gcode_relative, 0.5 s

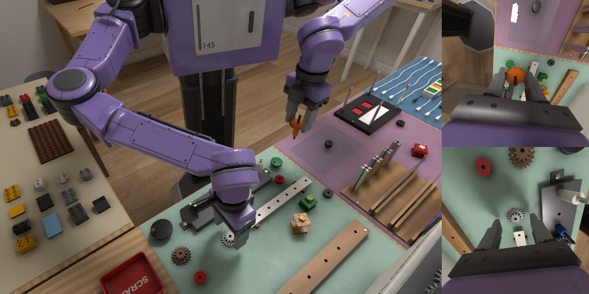R 556 -143 846, -1 0 -100, -95 -30 1, 60. L 387 97 965, 0 0 -100, 95 33 0, 42. Base. Camera 829 -254 1404, -67 22 -71, 31 95 0

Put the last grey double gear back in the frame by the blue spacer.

T1 G91 G1 X-0.5 Y0.2 Z-4.3
T2 G91 G1 X0.0 Y0.0 Z0.0 A0.0 B0.0 C0.0 S32.4
